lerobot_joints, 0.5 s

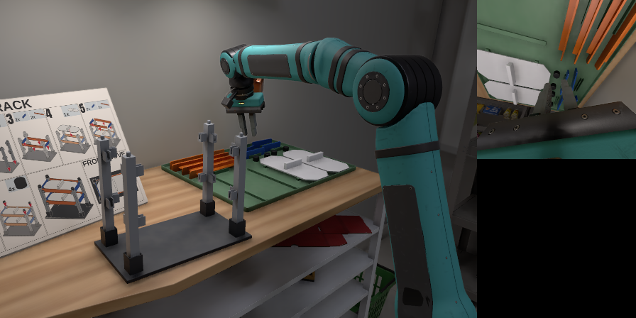R joints 37 16 79 -15 82 53, 643 -516 108, -12 -24 -96, 99 2 -13, 20. Camera 220 653 446, 34 -88 -33, -93 -38 4
{"j1.pos": 37.2, "j2.pos": 16.4, "j3.pos": 79.3, "j4.pos": -15.3, "j5.pos": 81.5, "j6.pos": 52.6, "grip.pos": 18}

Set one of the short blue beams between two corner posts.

{"j1.pos": 41.3, "j2.pos": 23.3, "j3.pos": 74.4, "j4.pos": -12.8, "j5.pos": 75.8, "j6.pos": 65.7, "grip.pos": 18}
